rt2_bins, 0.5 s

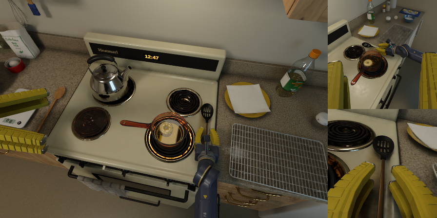R 895 39 30, 83 46 -33, 51 -86 7, 26. L 471 277 446, 78 -51 -37, -50 -86 13, 110. Camera 467 -62 816, 42 35 -83, 64 -77 0

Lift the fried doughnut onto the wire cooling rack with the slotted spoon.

0 128 128 125 128 128 128 199 128 128 128 128 128 128 0
